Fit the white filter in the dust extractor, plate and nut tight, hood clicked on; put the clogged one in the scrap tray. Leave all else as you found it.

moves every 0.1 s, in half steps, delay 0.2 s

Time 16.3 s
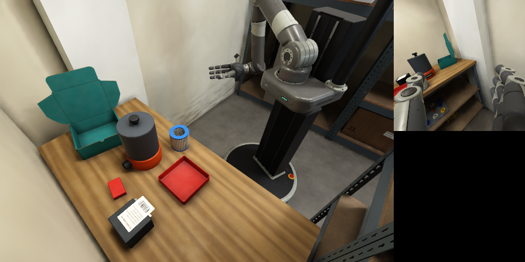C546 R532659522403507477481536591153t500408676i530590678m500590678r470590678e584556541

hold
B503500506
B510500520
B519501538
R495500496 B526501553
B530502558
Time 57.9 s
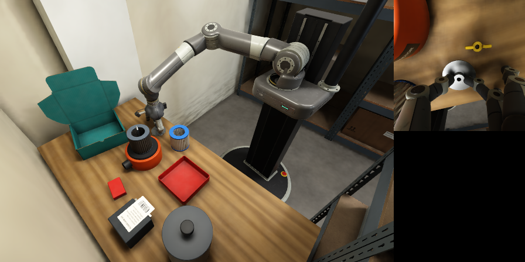C546 R446697444500600500456501590020t500477675i530600674m500520677r470595676e520593499

Rt500503499m500495498
Rt500499500m500501500
Rt500498500m500502500
Rt500497500m500503500
Rt500496500m500504500
Rt500487500i500512493m500512500r500514493
Rt500484501i500518488m500511501r500517491
Rt500484501i500516488m500511501r500520488
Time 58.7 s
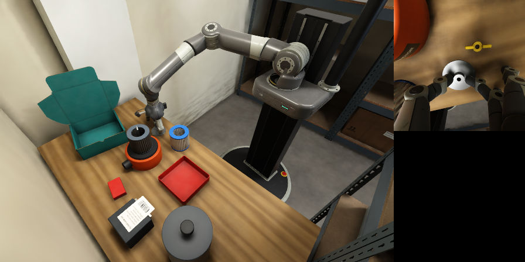C546 R446697444500600500456501590032t500471675i530603673m500526677r470598675e520593499

Rt500492501i500512490m500508501r500517488
Rt500501500i500509493m500507501r500513490
R500498500m500506501
R500496500t500504500i500503497r500504497
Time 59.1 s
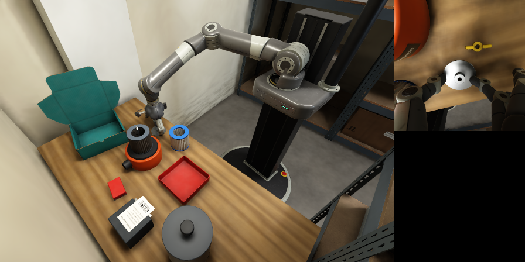C546 R446697444500600500456500590054t500458676i530621660m500535678r470620661e520593499

Ri500501499m500502500r500502498
Rm500498500
Rm500496500
hold
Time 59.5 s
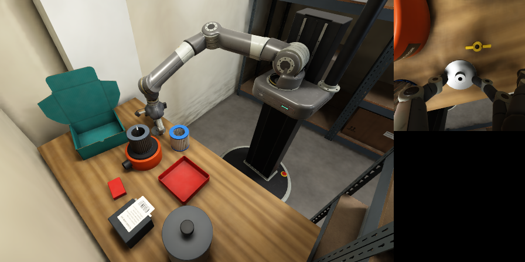C546 R446696444500600500456500590053t500462676i530625657m500538678r470624657e520592499

R500498500t500495500m500503500
R500484500t500486500m500513500
R501464498499502502500t500478500m500521500
R502440489497502508500t500474500m500526500e515466517
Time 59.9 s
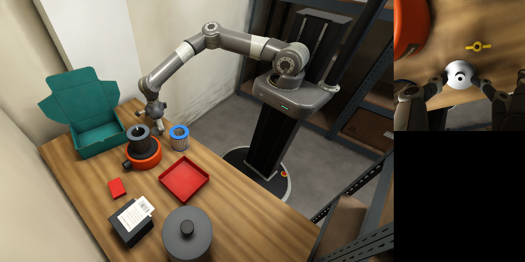C546 R446695444500600500456501590059t500458676i530625657m500540678r470624657e520591499

R504422479496504514500t500473500m500526500e520454520
R504408467493506519500e527440522
R505402458491506525500m500509499e531438522
R507400455490508527500e535438523
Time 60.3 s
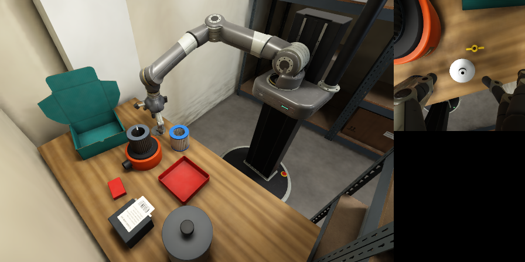C546 R446679439490599497458499591118t500429677i530625657m500570679r470624657e524581503

R507400452489508529500e536440518
R507404445489508529500e532446513
R509414434488508530500
R508432420487508532500
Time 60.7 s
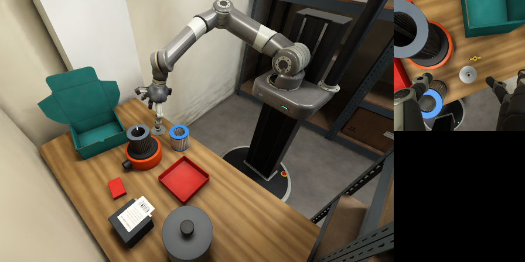C546 R447657428468594491465497593125t500425676i530625657m500573678r470624657e532567507

R508454410485508531500e497474482
R506478412487506527500e483494478
R505494425490504522500e477504476
R504502446492502516500
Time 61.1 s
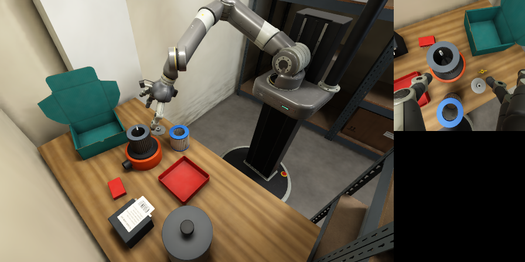C546 R448646410447584485471499596125t500425676i530625657m500573678r470624657e531561503

R503504466494502510500
R502504485
hold
R500500500
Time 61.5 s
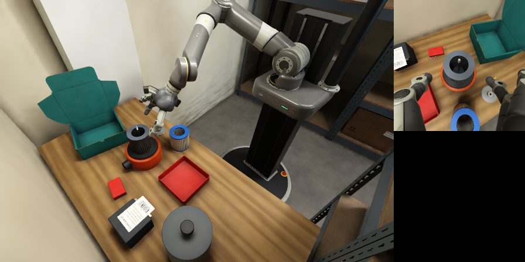C546 R449646401440578482472501596125t500425676i530625657m500573678r470624657e528562499

hold
hold
R488516497502500501500
R474532493
R464546486e470542483
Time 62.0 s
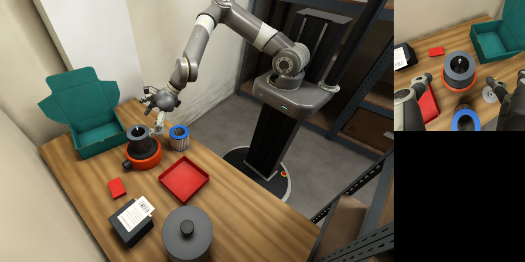C546 R448647401440578483472500596125t500425676i530625657m500573678r470624657e527563499

R460550489e469550482
R464550489e473544483
R469542490e477538483
R475532494
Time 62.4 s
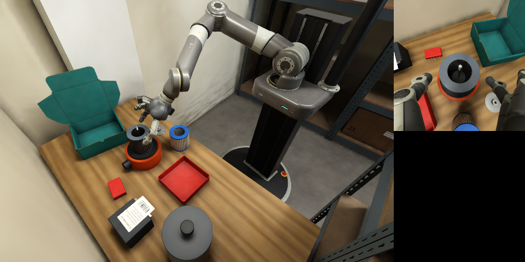C546 R439658398440578483472500596125t500425676i530625657m500573678r470624657e521572495

R484520495
R494510498
hold
hold
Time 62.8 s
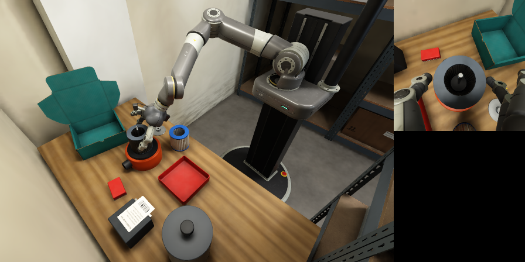C546 R436663397440578483472500596125t500425676i530625657m500573678r470624657e518576493

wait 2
Rt500506500m500495500
hold
Rm500495500
Rm500495500
Rm500495500
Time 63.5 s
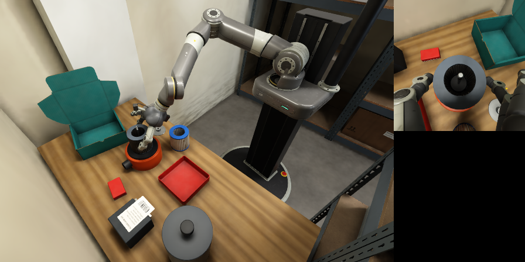C546 R436663397440578483472500596114t500430676i530625657m500567678r470624657e518576493

Rt500502500m500495500
Rt500503499m500495500
Rt500504499m500495500
Rt500504500m500495500
Rt500503500m500494500
Rt500504500m500495500
Rt500504500m500499500
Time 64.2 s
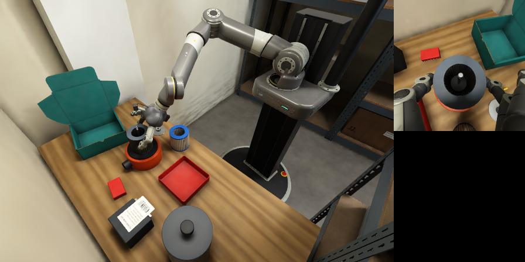C546 R436663397440578483472500596102t500434676i530625657m500559678r470624657e518576493

Rt500504500m500501500
Rt500504500
Rt500502500m500495500
Rt500506501i500495504m500487500r500496504
Rt500510500i500493506m500480499r500493506
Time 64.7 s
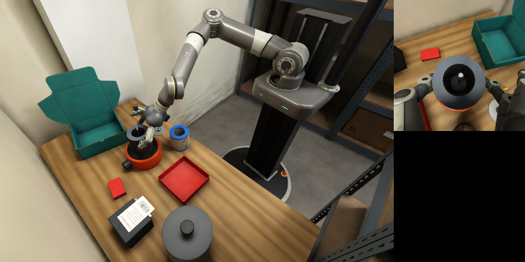C546 R436663397440578483472500596097t500438676i530625657m500558678r470624657e518576493

Rt500512500i500493506m500481499r500493506
R498490499t500514500i500492506m500480498r500492506
R498472499i500492506r500492506
R500448500i500492506r500492506e511468502
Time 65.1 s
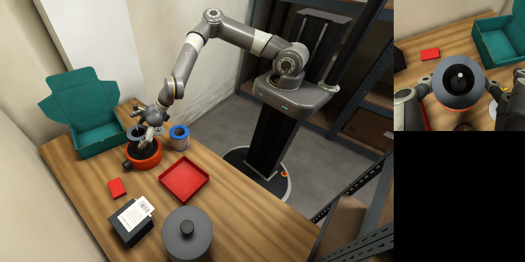C546 R435662397440578483472500596093t500439676i530615665m500555678r470616664e518576493

R502424501i500492505r500492505e517456504
R502408501i500492505r500492505e521444501
R501404498i500492505r500492505e521442497
R501406498i500492504r500492505e523446498
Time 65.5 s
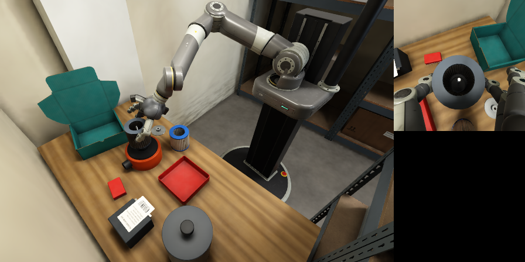C546 R435647397440578483472500596093t500439676i530607670m500555678r470607670e522566493

R500410500500498500500e522454500
R505422496500496500500e519464500
R514444490500494500500i500495502
R533470478500494500500
